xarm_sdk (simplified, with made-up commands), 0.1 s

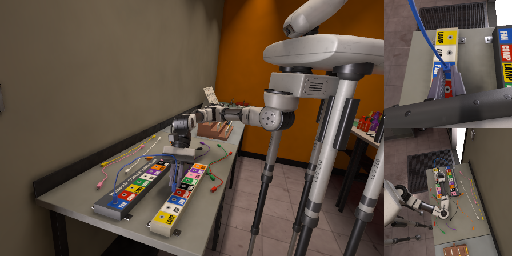R 654 121 82, 17 62 -77, 96 -27 0, 12. Base. Camera 741 717 449, -20 -94 -27, -98 19 8
arm.set_servo_cartesian([653.7, 120.6, 82.0, 179.8, -39.8, 74.5])
arm.set_gripper_position(96)
base.move(0.0, 0.0, 0.0)

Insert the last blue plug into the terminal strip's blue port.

arm.set_servo_cartesian([655.3, 124.7, 75.7, 179.8, -39.8, 74.4])
arm.set_gripper_position(74)
base.move(-0.1, 0.0, 0.0)
